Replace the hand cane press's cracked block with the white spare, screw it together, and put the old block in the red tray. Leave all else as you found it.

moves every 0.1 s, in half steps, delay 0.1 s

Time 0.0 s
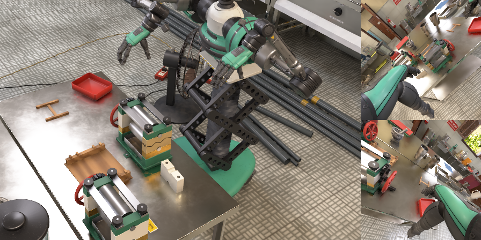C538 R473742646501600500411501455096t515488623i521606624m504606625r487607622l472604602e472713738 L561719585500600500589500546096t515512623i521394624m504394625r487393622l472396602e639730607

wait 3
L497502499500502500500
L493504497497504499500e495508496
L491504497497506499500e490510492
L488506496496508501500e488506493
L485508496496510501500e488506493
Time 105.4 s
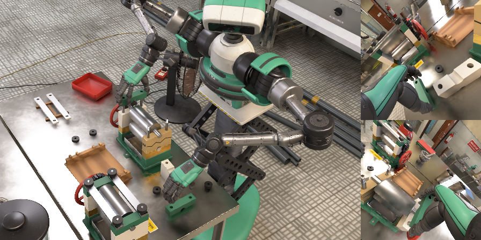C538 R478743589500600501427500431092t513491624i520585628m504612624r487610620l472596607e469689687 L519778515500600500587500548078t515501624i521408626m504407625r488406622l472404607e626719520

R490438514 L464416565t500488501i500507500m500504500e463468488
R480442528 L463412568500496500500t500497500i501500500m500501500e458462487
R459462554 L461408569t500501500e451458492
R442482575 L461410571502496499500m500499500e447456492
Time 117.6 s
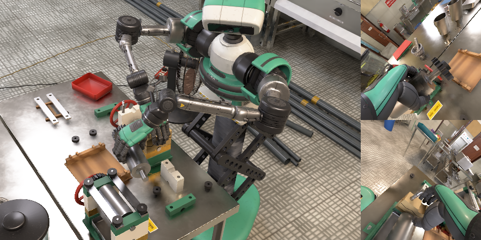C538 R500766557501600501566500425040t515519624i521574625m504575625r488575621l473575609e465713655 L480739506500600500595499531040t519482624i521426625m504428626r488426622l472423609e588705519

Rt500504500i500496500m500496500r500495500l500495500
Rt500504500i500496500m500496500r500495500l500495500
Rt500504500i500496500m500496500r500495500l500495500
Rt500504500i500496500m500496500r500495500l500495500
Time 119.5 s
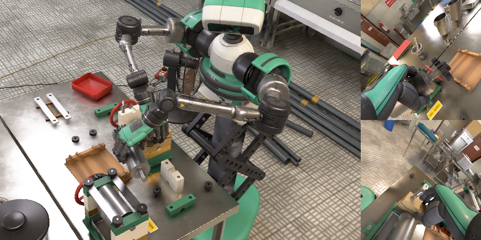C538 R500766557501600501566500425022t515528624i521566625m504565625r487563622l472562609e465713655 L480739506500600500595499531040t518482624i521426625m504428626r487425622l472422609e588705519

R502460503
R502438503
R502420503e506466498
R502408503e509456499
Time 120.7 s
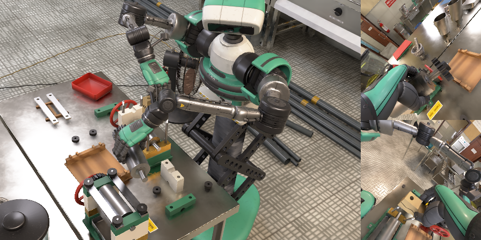C538 R498722560501600501565500424022t516528624i521566625m504565625r487563621l472562609e468695658 L480739506501600501595499531040t518482624i521426625m504428626r487425622l472422609e588705519

R436490600500518500500e476512602
R436496600500518500500e483516605 Lt503449477l500504500
R438496599500520500500e491514599
R440498597500520500500e499518599
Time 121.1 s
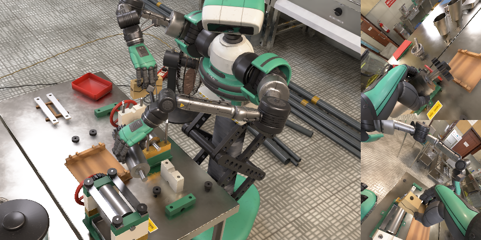C538 R483720582501600500553500415022t516528624i521566625m504565625r488563621l472562609e465697680 L480739507500600500595499531040t518482624i521426625m504428626r487426622l472423609e588705519

R439496596501518502500e505518595
R439496596501518502500e510522587
R439496596500518500500e516522585
R440504597500518500500
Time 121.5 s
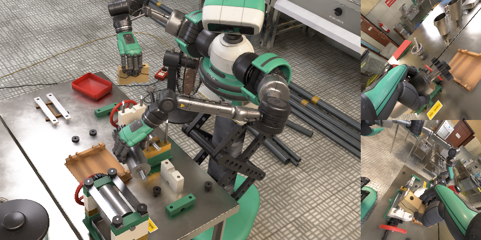C538 R472720598501600500542500409022t516528624i521566625m504565625r488563621l472562609e466702699 L480739506500600500595500531040t518482624i521426625m504428626r487426622l472423609e588705519

R439512596500520500500
R441526592502520499500t500528489i500483494
R446540589503520501500
R448552585501518502500
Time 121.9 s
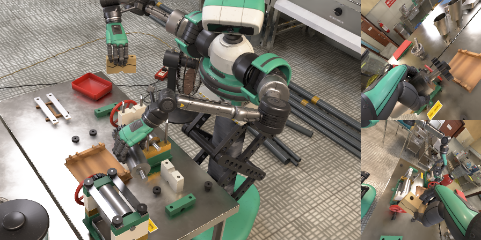C538 R458726619501600500528500404022t516528624i521566625m504565625r488563621l472562609e472710714 L480739506500600500595499531040t518482624i521426625m504428626r487426622l472423609e588705519

R450558581500518500500
R449562579500518500500
R451562578501520502500
R451562578501520502500
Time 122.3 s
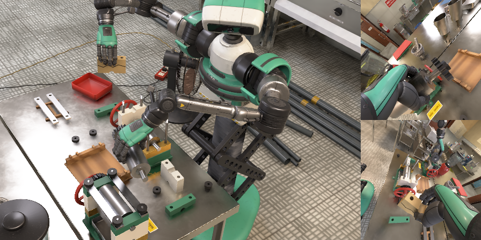C538 R448737633501600500516500401022t516528624i521566625m504565625r488563621l472562609e480717727 L480739506500600500595499531040t518482624i521426625m504428626r487426622l472423609e588705519

R451562578500518500500
R449562579500518500500
R449562579500520500500
R449562579500520500500
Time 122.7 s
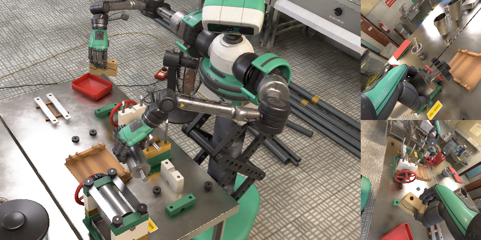C538 R438751649502600500503500400022t516528624i521566625m504565625r488563621l472562609e488721735 L480739506500600500595499531040t518482624i521426625m504428626r487426622l472423609e588705519

R451562578500518500500
R453560574501518502500e523514516 Le497496499
R457560569501516502500
R466554554498512501500 Lt501449477r501507499l502504500
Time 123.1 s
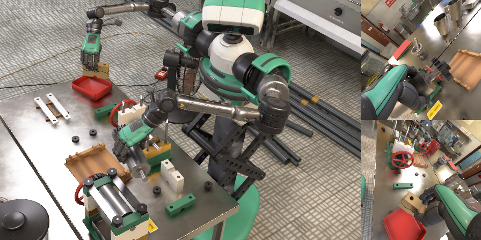C538 R426766666502600500488501401022t516528624i521566625m504565625r488563621l472562609e493723738 L480739506501600500595499531040t518482624i521426625m504428626r487426622l472423609e588705519

R482546531498508501500
R496530515
hold
R502500503
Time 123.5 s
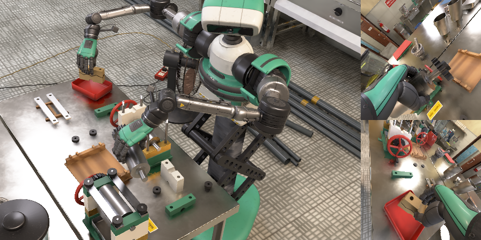C538 R424773670502600500485500401022t516528624i521566625m504565625r488563621l472562609e494724739 L480739506500600500595499531040t518482624i521426625m504428626r488426622l472423609e588705519

hold
hold
R502510499500496500500
R501526497502492499500t500528490r500498500l501499500
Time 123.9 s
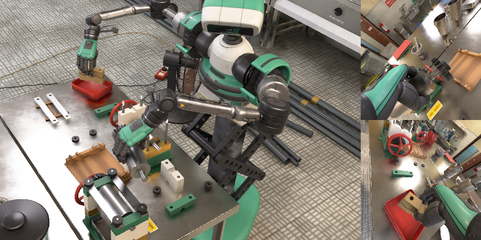C538 R424775669502600500486500401022t516528624i521566625m504565625r488563621l472562609e494724739 L480739507500600500595499531040t518482624i521426625m504428626r488426622l472423609e588705519

R501540497
R501544502
R502536503r500496499
R502524503
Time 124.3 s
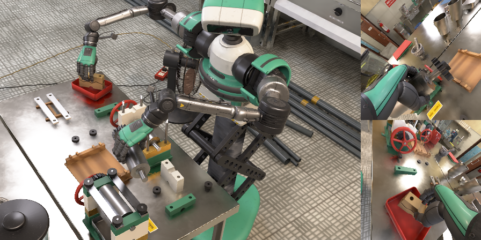C538 R423783669502600501488501401022t515528624i521565625m504565625r487563622l473562610e492724737 L480739506501600500595499531040t518482624i521426625m504428626r488426622l472423609e588705519

R504512502
hold
hold
hold
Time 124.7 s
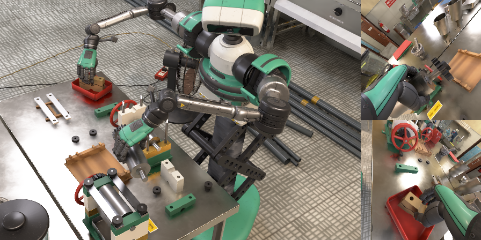C538 R423785669502600501488501401022t515528624i521565625m504564625r487563622l473562610e492724737 L480739506500600500595499531040t518482624i521426625m504428626r488426622l472423609e588705519

R502500503t500522493i499488496m500495498
Rt500507498i500496499m500498499r500499500
Rt500499500i500501500m500501500r500501500l500501500
Rt500499500i500501500m500501500r500502500l500502500
Rt500499500i500502500m500502500r500502500l500503500
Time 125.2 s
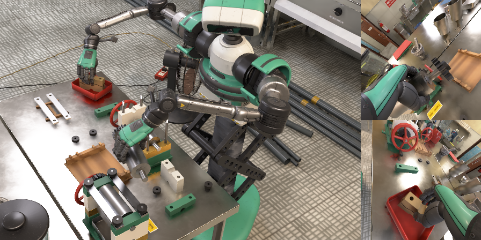C538 R423785669502600501488501401026t516525625i521567625m504566625r487565622l473563610e492724737 L480739506500600500595499531040t518482624i521426625m504428626r488426622l472423609e588705519

Rt500498500i500502500m500503500r500503500l500503500
Rt500494500i500505500m500506500r500507500l500507500
Rt500490500i500510500m500510500r500512500l500513500 Lt502449477r500508498l500504500
Rm500509500r500511500l500514500
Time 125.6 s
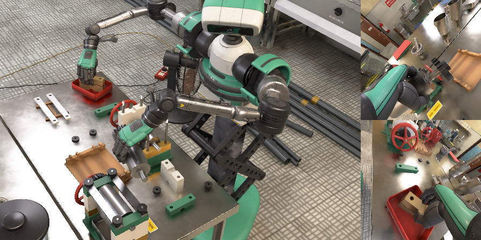C538 R423785669502600501488501401042t516518625i521575625m504575625r487574622l473574610e492724737 L480739506500600500595499531040t518482624i521426625m504428626r487426622l472423609e588705519

hold
Rt499499500
hold
R502494503
R502474503
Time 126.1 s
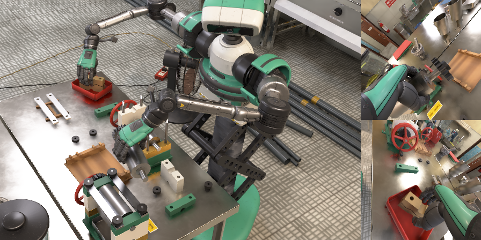C538 R423785669502600501488501401048t515515625i521578625m504578625r487579622l473580610e492724737 L480739506500600500595499531040t518482624i521426625m504428626r487426622l472423609e588705519

R504452502
R510432493
R517424479498502501500
R537432451500508500500
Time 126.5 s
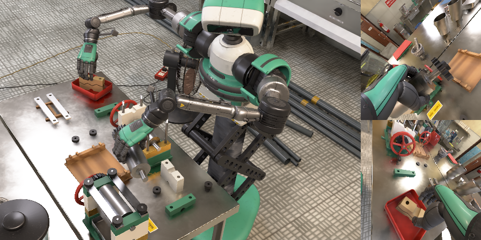C538 R425773667502600500488501401048t515515625i521578625m504578625r487579622l473580610e493723738 L480739506500600500595499531040t518482624i521426625m504428626r487426622l472423609e588705519

R554446426500512500500
R564456412500514500500
R566458411497514499500
R566458411497514499500
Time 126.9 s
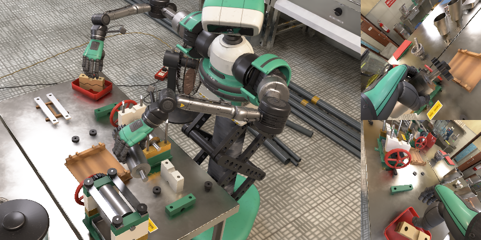C538 R436763650502600501478501402048t515515625i521578625m504578625r487579622l473580610e492722737 L480739506501600500595499531040t518482624i521426625m504428626r487426622l472423609e588705519

R566458411498514501500
R566458411500514500500
R566456411500514500500e456484462
R566456411497514499500e450478454
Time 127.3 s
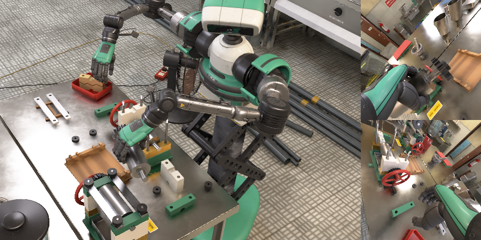C538 R450754628501600501468501405048t515515625i521578625m504578625r487579622l473580610e484720731 L480739506501600500595499531040t518482624i521426625m504428626r487426622l472423609e588705519

R566456411497514499500
R565460414499514498500 Lt503449477r501508498l501504500
R564460412500514500500
R565460409498514501500
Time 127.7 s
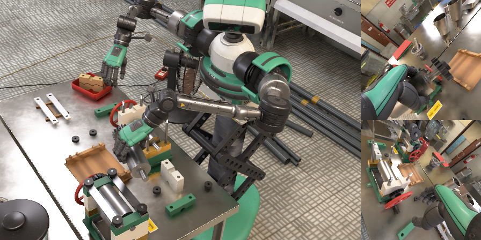C538 R461746612501600501460501409048t515515625i521578625m504578625r487579622l473580610e473716717 L480739507500600500595499531040t519482624i521426625m504428626r487426622l472423609e588704519

R566466408498514501500
R569474409498514501500
R569482409500514500500
R570492406500514500500e493412392 Le497496499
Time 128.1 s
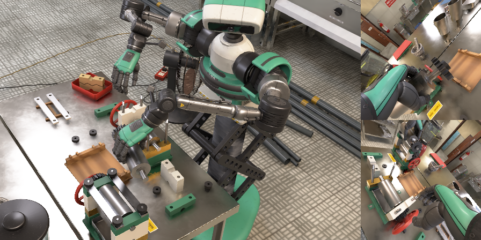C538 R474741592501600501451501413048t515515625i521578625m504578625r487579622l473580610e463711694 L480739506500600500595499531040t519482624i521426625m504428626r487426622l472423609e588704519

R569496404498514501500e506404390
R566496408498514501500
R571498408499512498500
R570496406498514501500
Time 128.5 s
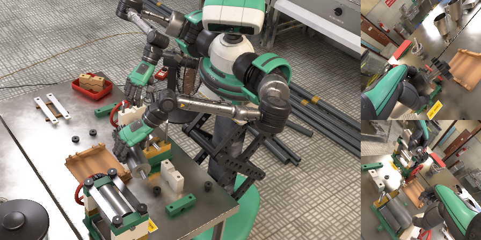C538 R488741572501600501443501418048t515515625i521578625m504578625r487579622l473580610e465697670 L480739506500600500595499531040t519482624i521426625m504428626r487426622l472423609e588704519

R570498406498514501500e538474379
R570498406498514501500e548478384
R570498406498514501500e558484388
R570498406498514501500e567492391
